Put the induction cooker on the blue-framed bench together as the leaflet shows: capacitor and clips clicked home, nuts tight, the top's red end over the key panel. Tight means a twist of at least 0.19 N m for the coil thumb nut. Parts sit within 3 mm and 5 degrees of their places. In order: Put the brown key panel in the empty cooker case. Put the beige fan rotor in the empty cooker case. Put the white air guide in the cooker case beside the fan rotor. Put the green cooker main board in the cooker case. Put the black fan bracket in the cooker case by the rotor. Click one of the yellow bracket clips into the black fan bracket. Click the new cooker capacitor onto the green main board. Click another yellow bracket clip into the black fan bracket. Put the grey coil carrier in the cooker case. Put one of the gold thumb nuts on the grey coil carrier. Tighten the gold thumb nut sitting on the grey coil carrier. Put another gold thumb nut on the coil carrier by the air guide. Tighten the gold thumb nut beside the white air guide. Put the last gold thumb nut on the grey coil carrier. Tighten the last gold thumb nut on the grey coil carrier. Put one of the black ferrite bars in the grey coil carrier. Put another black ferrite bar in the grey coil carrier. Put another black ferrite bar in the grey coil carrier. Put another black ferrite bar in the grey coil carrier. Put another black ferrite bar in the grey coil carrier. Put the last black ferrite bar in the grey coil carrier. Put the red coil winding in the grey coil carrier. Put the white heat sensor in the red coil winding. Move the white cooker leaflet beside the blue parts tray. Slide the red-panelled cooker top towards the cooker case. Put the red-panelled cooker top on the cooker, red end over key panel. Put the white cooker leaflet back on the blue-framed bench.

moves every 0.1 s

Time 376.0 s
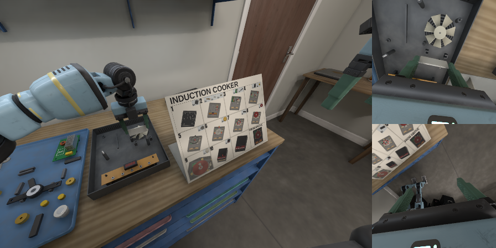C541 R595538309500600501599500512110e626492238 L452588342500600500589500545071e405540282

L504525502
L500516500
L500505500
hold
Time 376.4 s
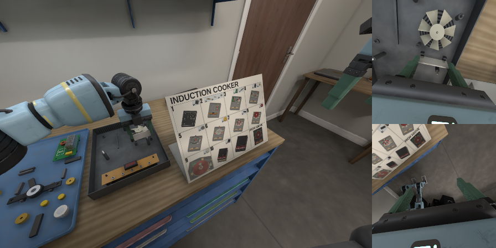C541 R595538309500600501599500512110e626492238 L454595342500600500589500545071e406543282

hold
hold
L499501500499499500500
L499502499
L499504499500499500500
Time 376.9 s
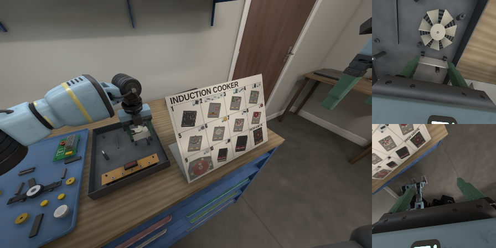C541 R595538309500600501599500512110e626492238 L454596342500600499589500546071e406544282

L500505500
L500506500
L500506500
L500506500
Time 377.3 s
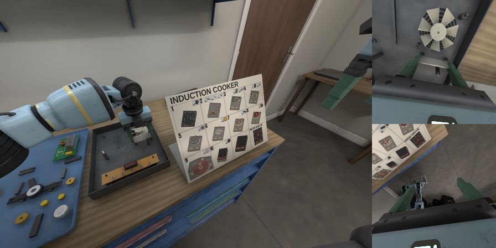C541 R595538309500600501599500512110e626492238 L454599342500600499589500546071e406545282

L500506500
L500506500
L500506500
L500506500
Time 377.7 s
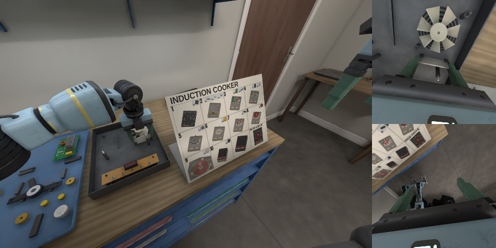C541 R595538309500600501599500512110e626492238 L454601342500600499589500546071e406546282

L500506500
L500505500
L500500500
hold
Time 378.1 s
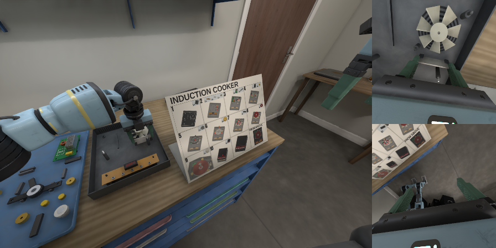C541 R595538309500600501599500512110e626492238 L454602342500600500589500546071e406547282

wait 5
L500501500
L499502500
hold
hold
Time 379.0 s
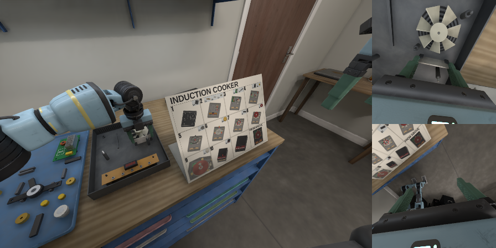C541 R595538309500600501599500512110e626492238 L454602342501600500589499546071e405547282

L499503500
L500503499
L500503500
hold
L500502501
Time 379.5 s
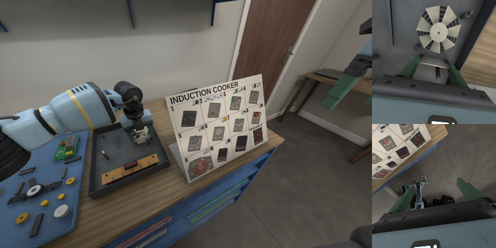C541 R595538309500600501599500512110e626492239 L454602342501600500589499546071e406547282

hold
L499503501
hold
L499502500
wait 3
L500500500500500500500
hold
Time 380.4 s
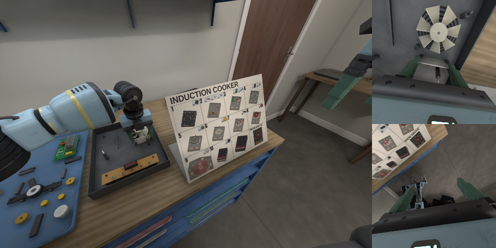C541 R595538309500600501599500512110e626492238 L454602342501600500589499546071e405547282

hold
hold
L500500500500500500510
L500500500500500500508
hold
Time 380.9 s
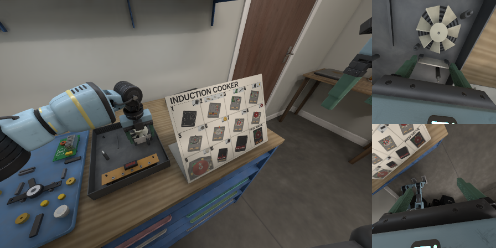C541 R595538309500600501599500512110e626492238 L454602342501600500589499546079e405547282

hold
L500498500
L500487500500500501500
L497475500
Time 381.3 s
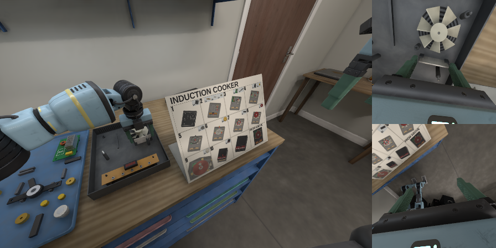C541 R595538309500600501599500512110e626492238 L453600342500600500589500546079e406546282

L485472499
L469477498500500500460
L457487497500500500460
L452496497500501500460
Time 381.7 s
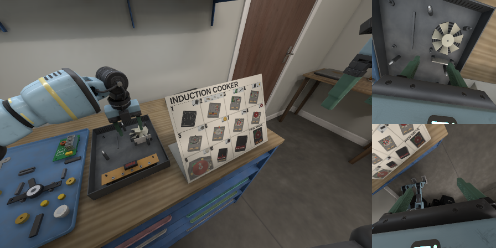C541 R595538309500600501599500512110e626492238 L442590342500600500589500546061e398541278

L450500497
L450500497
L450500496
L450501496
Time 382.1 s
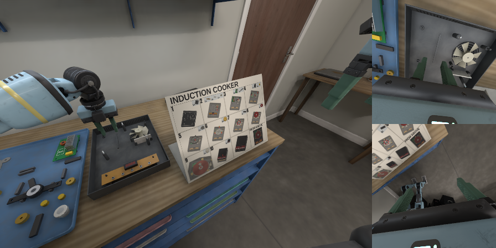C541 R595538309500600501599500512110e626492238 L420590340500600500589500545035e387542271

L450501496500501500500
L449500497
L449500497
L450500496
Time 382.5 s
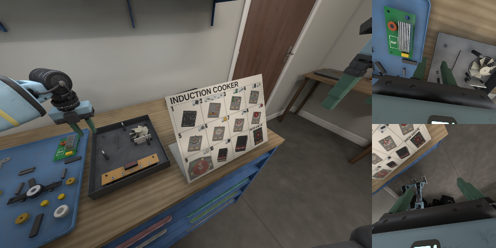C541 R595538309500600501599500512110e626492238 L398590339500600501590499544035e380542264

L452500496
L455501497500501500500
L468508498
L482514498
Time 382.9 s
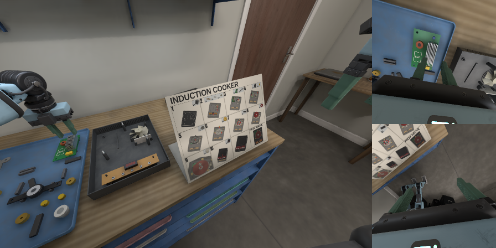C541 R595538309500600501599500512110e626492238 L380591338501600501590499543035e377543261

L492510499500500501500
hold
hold
L501500500
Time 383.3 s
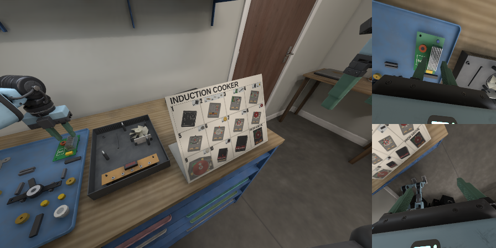C541 R595538309500600501599500512110e626492238 L378594338500600501590500543035e376544261

hold
hold
L500511500
L501520499
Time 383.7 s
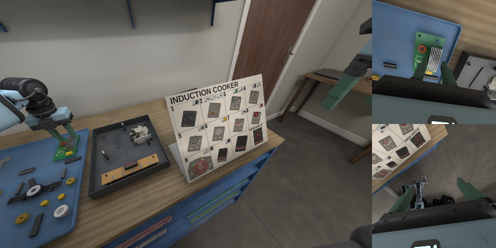C541 R595538309500600501599500512110e626492238 L378597338500600501590500543035e376545261

L501521499
L500514500
L500507500e500499500
hold
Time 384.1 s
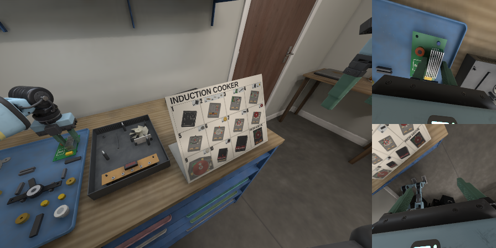C541 R595538309500600501599500512110e626492238 L378602338500600501590500543035e376547260

L500500500
hold
L500500500500500499465
hold
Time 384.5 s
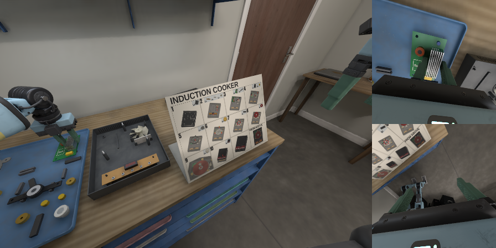C541 R595538309500600501599500512110e626492238 L378602338501600501590499543026e376547260

L500500500500500500500
hold
hold
hold
L500487501
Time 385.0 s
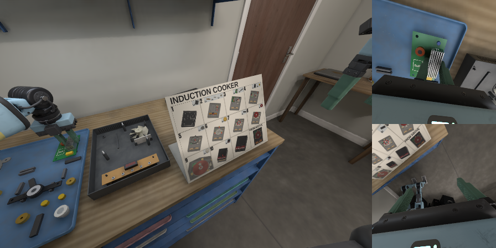C541 R595538309500600501599500512110e626492238 L378602338501600500590499543025e376547260

L501474501
L509464502
L519465503
L533476506500499500500
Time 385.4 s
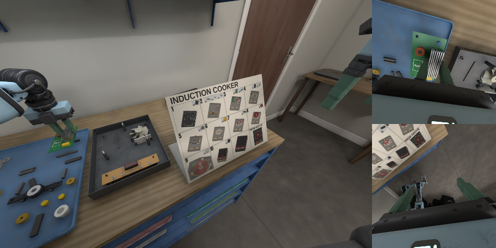C541 R595538309500600501599500512110e626492238 L384588339500600501590499543025e377541262

L545491507
L551499508
L551500509500499500500
L550500509
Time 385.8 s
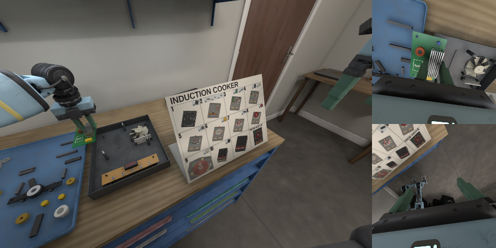C541 R595538309500600501599500512110e626492238 L406587342500600501589500545025e383541267

L548502508500499500500
L539509506
L527517504
L513523502
